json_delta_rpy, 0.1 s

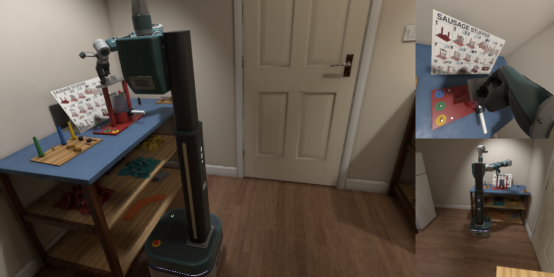R 532 -268 1060, 0 1 -100, 77 -64 -1, 13, tips 14 28 124, 16 66 125, 6 45 62, -10 43 56, -22 42 51. Base. Camera -514 967 1349, 29 -86 -43, -96 -29 -7

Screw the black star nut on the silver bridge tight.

{"arm": {"position": {"x": 0.2, "y": 0.1, "z": 0.9}, "rotation": {"roll": -0.1, "pitch": -0.1, "yaw": -11.2}, "grip": 0.00, "thumb": {"thumb_x": 0.8, "thumb_y": 1.4, "thumb_z": -0.6}}}
